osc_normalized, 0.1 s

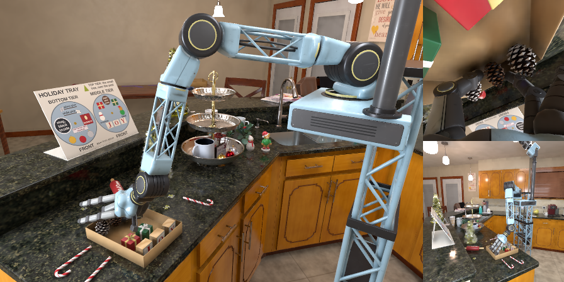R 687 494 40, 70 2 -72, 41 81 41, 43, tips 0 -34 175, 30 124 157, 0 33 178, -30 124 157. Base. Camera -94 1044 681, 52 -78 -35, -83 -56 1

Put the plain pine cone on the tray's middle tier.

[0.000, 0.000, 0.000, 0.000, 0.000, 0.000, 0.56, 0.000, 0.022, -0.001, 0.000, 0.000, 0.000, 0.000, -0.025, 0.000, 0.000, 0.000, 0.000, 0.000, 0.000, 0.000]
